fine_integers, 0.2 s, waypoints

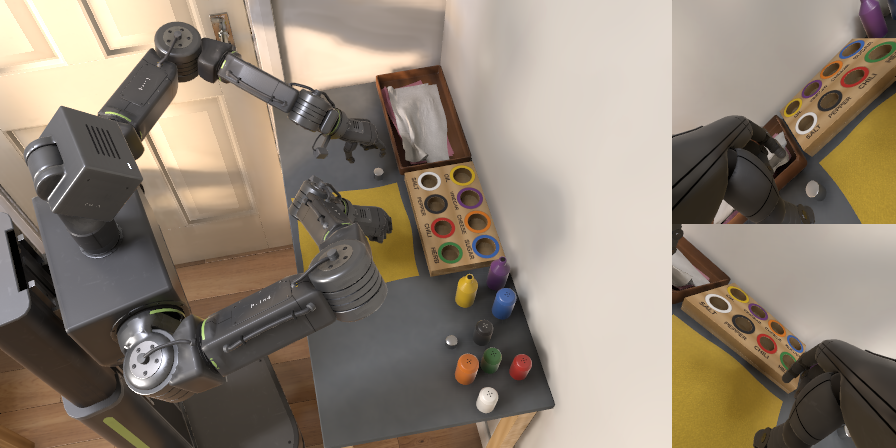R 517 -12 108, 10 -1 -99, 95 -29 10, 36, tips 12 6 105, 12 73 106, 5 36 63, -8 34 55, -18 33 50. L 592 171 108, 10 -1 -100, -95 30 -10, 36, tips 13 -6 104, 13 -73 105, 5 -36 62, -9 -34 55, -18 -33 50. Base. Camera 218 -659 1311, 17 50 -85, 91 -42 -6
51657,-1157,10847,24696,18305,1215,3580,1246,607,10464,1242,7256,10562,518,3638,6258,-841,3383,5529,-1792,3299,5009,59224,17128,10841,-18143,24758,-1053,3624,1261,-572,10423,1294,-7272,10533,479,-3638,6201,-863,-3360,5534,-1771,-3309,5007,0,0,0

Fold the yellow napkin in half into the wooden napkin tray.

48831,-2902,7680,24989,18696,281,3546,1258,691,10464,1249,7213,10561,516,3639,6269,-843,3385,5539,-1729,3282,4980,54910,15956,7653,-18690,25041,-301,3613,1267,-572,10424,1297,-7291,10533,477,-3639,6211,-871,-3349,5536,-1816,-3302,4932,9,-3,2
